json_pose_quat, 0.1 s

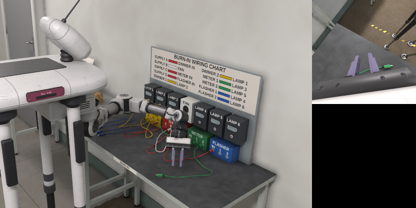R 549 -289 99, -41 -40 -81, -70 71 0, 25. Camera -460 -1277 922, 62 70 -35, 76 -65 4
{"arm": {"position": [0.549, -0.289, 0.099], "rotation": [0.282, 0.361, -0.881, 0.114], "gripper": 0.025}}

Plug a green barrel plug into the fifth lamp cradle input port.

{"arm": {"position": [0.532, -0.279, 0.098], "rotation": [0.301, 0.216, -0.927, 0.066]}}
